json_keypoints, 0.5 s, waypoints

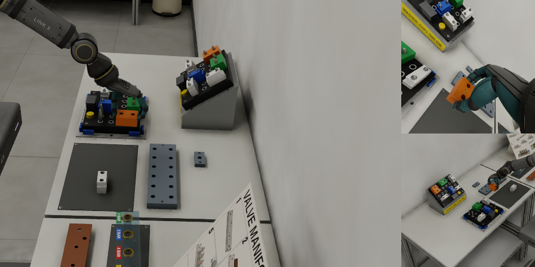R 497 18 114, 0 0 -100, 100 -5 0, 49, tips 12 6 105, 18 68 105, 4 69 105. Base. Camera 568 -1222 880, 8 83 -55, 100 -5 8
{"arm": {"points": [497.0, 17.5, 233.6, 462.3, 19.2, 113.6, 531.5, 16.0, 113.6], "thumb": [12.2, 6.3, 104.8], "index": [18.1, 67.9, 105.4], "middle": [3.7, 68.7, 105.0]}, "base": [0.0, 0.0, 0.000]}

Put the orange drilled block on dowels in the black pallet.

{"arm": {"points": [511.7, 160.9, 233.9, 485.0, 161.4, 113.8, 539.7, 160.4, 114.1], "thumb": [14.2, 20.3, 103.8], "index": [17.8, 58.3, 104.4], "middle": [3.7, 64.0, 104.8]}, "base": [0.0, 0.0, -0.001]}
